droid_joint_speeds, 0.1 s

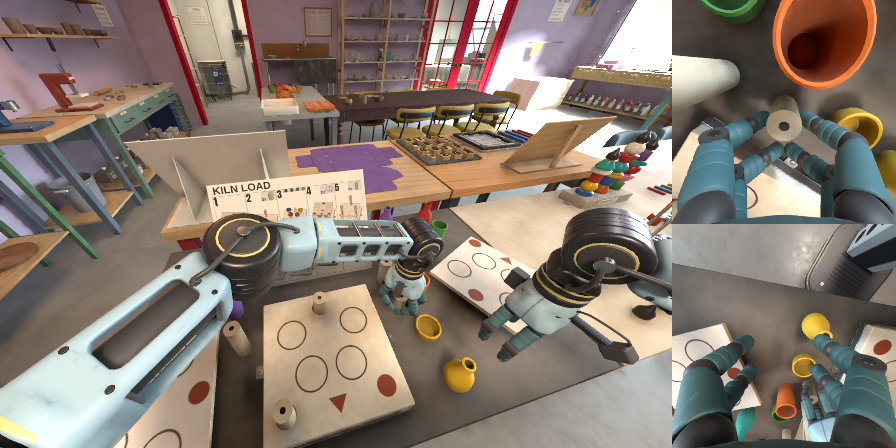R joints 102 81 -93 134 -83 95 113, 348 -281 151, 0 0 -100, -50 87 0, 61, tips 19 -39 131, 19 39 131, -19 38 131, -19 -39 131. L joints 91 -12 -105 59 -81 77 -50, 460 -119 38, 0 1 -100, -51 -86 -1, 26, tips 19 21 131, 19 -21 131, -19 -8 127, -19 8 127. Torso joints 620. Base. Camera 139 5 551, 77 7 -63, 9 -100 0

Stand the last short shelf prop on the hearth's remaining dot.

[0.00, 0.00, 0.00, 0.00, 0.00, 0.00, 0.00, 0.45, 0.000, 0.000, 0.000, 0.000, 0.000, 0.000, 0.000, 0.000, 0.000, 0.000, 0.000, 0.000, 0.15, 0.06, 0.10, 0.14, 0.06, 0.12, 0.07, 0.90, 0.000, -0.017, -0.003, 0.000, 0.016, -0.002, 0.000, 0.009, 0.002, 0.000, 0.000, 0.000, 0.000, 0.000, 0.000, 0.00]
